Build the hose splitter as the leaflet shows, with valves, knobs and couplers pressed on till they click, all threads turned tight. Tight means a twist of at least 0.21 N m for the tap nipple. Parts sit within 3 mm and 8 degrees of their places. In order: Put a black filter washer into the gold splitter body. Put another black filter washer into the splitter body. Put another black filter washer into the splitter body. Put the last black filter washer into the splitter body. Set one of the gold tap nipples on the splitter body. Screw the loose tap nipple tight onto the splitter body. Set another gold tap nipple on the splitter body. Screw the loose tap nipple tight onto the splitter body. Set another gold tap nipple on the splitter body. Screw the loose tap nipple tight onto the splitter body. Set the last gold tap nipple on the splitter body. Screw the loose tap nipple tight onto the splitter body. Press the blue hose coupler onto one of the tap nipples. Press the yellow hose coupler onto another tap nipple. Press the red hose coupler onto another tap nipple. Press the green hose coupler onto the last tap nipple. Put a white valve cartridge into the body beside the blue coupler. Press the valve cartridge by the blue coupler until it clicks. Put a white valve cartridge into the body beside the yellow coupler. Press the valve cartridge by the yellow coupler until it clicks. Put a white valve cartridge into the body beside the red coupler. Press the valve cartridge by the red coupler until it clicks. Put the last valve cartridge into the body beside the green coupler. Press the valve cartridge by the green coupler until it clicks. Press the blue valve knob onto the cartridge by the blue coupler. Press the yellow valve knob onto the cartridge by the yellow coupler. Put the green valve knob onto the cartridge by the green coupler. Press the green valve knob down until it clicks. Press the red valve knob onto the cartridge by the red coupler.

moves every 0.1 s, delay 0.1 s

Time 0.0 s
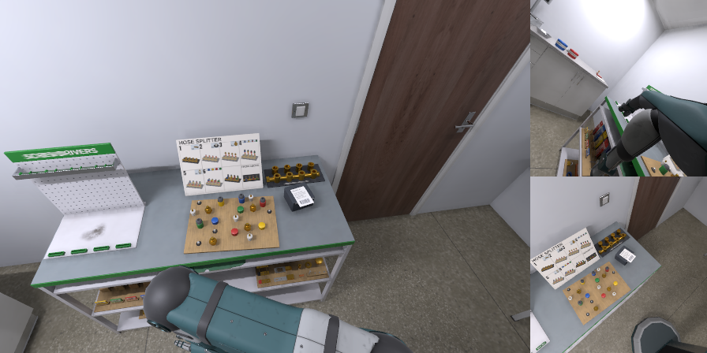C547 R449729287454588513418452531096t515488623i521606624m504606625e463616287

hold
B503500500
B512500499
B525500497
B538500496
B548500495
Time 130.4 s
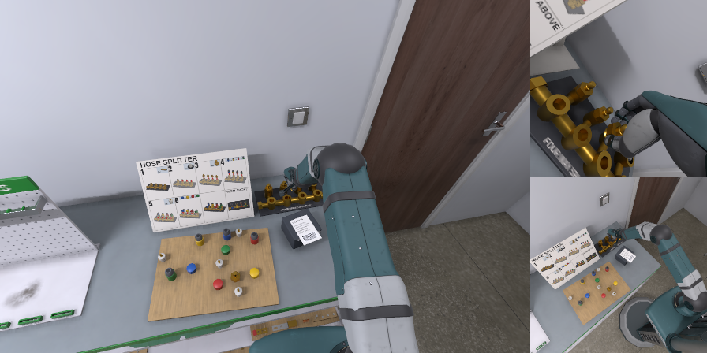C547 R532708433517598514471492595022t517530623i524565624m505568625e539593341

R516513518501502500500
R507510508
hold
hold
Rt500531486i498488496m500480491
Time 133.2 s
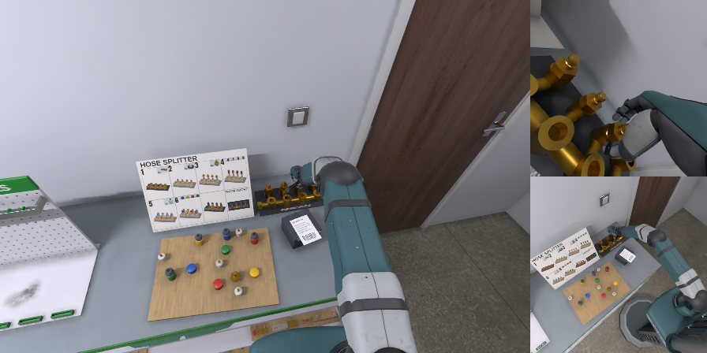C547 R539717443518597514474491596041t515519625i524575625m507575625e542607344

hold
R497499500499504504500
R493498501498507508500
R491498501497509509500
R491499500497509509500
R491498500497509509500
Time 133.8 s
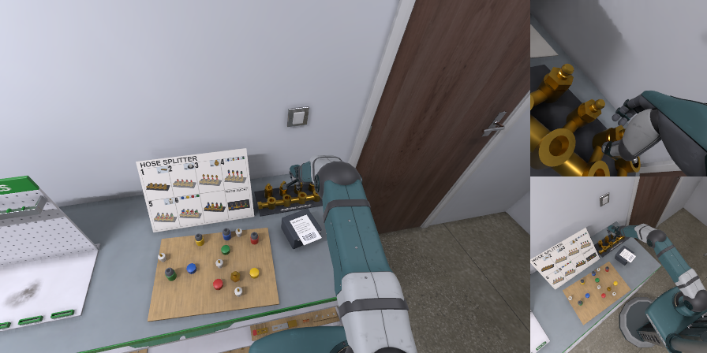C547 R536717443510599510483492598040t515519625i524574625m507575625e541608344

R491498500497509509500
R494499494498506506500
R500500489
R513499491500502500500
R526500496500504500500
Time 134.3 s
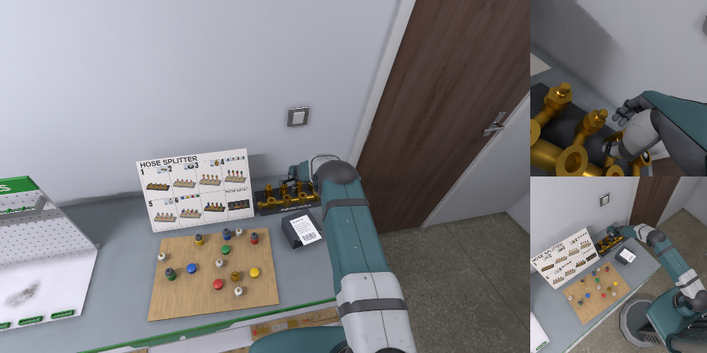C547 R533716440500600506496494600040t515519625i524574625m507575625e540606344

R533500500500505500500
R535501501499505500500m498492498
R525500510m498491498
R510500521i497493499m499497499
R490501519500498500500m500501500
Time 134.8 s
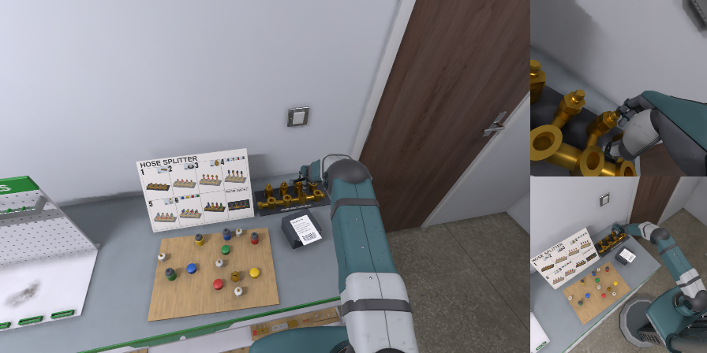C547 R545716442500600505503495600041t515519625i525577626m506574625e546607344

R475501508500496500500i500499500
R468500500501495500500
R468499497501495500500i501501500
R479500488t504505499
R495501478t502502499
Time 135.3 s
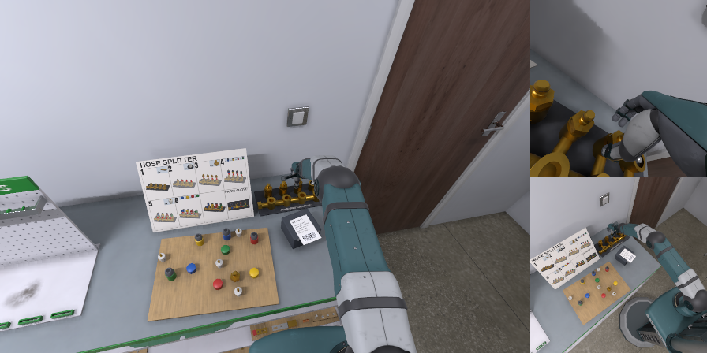C547 R534716446500600505496495600042t514517625i524574625m506574625e541611345

R512499481500502500500t500501500
R525499492500504500500t499499500
R533501499499505500500
R535501501499506500500m499492499
R525500510m499492499
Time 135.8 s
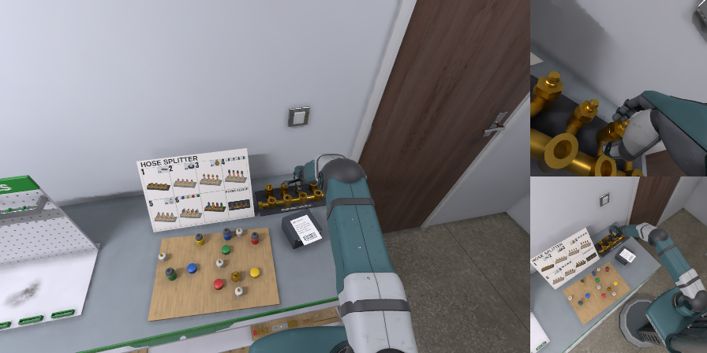C547 R540716440501600506500494600045t515519624i525578625m507580626e544605343

R510500521i498493500m500497500
R489501519500498500500i499496500m500501500
R475501508500496500500i499499500m500501500
R468500501501495500500m500501500
R469499498501495500500t504503500i500501500
